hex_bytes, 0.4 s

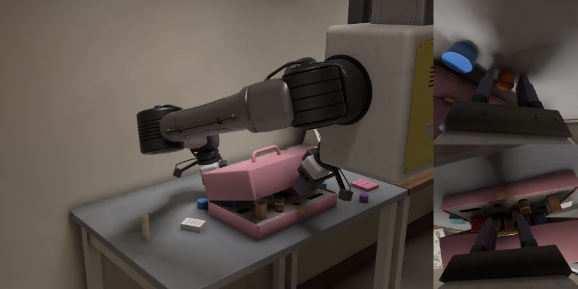R 223 467 1149, -36 82 44, -77 0 -64, 40. L -4 562 1331, 22 98 -2, 9 0 100, 45. Base. Camera 580, 0 29 96, 100 1 0

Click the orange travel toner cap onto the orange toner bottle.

800800800800800800FF07FA8047FC8058007FEFFF800800800
